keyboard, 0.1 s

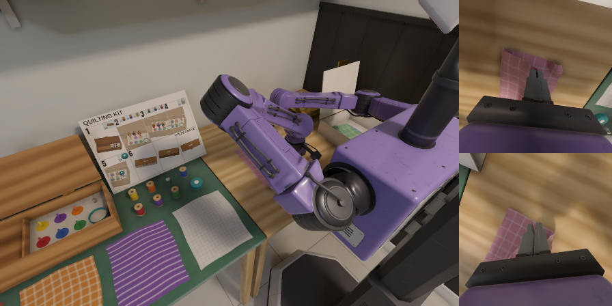R 110 633 842, -42 89 17, 39 0 92, 6. L 213 639 607, 0 100 0, -85 0 -53, 2. Base. Camera 717, -1 67 74, 100 2 0

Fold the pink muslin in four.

R> a6 s4 e1 j1 x1 L> a4 f2 s3
